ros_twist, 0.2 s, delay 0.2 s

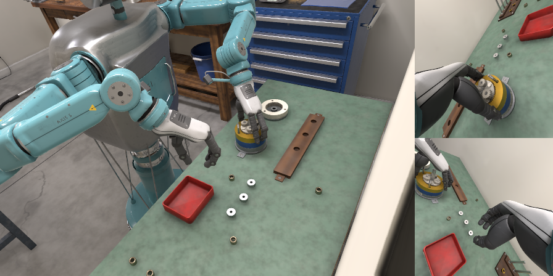R 474 -330 168, 0 0 -100, 96 27 0, 28, tips 15 25 124, 24 68 126, 6 68 126. L 513 -79 59, 0 0 -100, -75 66 0, 86, tips 15 3 125, 24 -99 126, 6 -98 125. Base. Camera 722 -700 606, -38 66 -65, 91 39 -14

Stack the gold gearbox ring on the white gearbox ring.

right_twist: {linear: {x: 0.000, y: 0.000, z: 0.000}, angular: {x: 0.00, y: 0.00, z: 0.00}}
right_gripper: {position: 0.029}
right_thumb: {thumb_x: 0.000, thumb_y: 0.000, thumb_z: 0.000}
right_index: {index_x: 0.000, index_y: 0.000, index_z: 0.000}
right_middle: {middle_x: 0.000, middle_y: 0.000, middle_z: 0.000}
left_twist: {linear: {x: -0.003, y: 0.003, z: 0.077}, angular: {x: 0.00, y: 0.00, z: 0.00}}
left_gripper: {position: 0.071}
left_thumb: {thumb_x: 0.000, thumb_y: 0.000, thumb_z: 0.000}
left_index: {index_x: 0.000, index_y: 0.000, index_z: 0.000}
left_middle: {middle_x: 0.000, middle_y: 0.000, middle_z: 0.000}
cmd_vel: {linear: {x: 0.000, y: 0.000}, angular: {z: 0.00}}
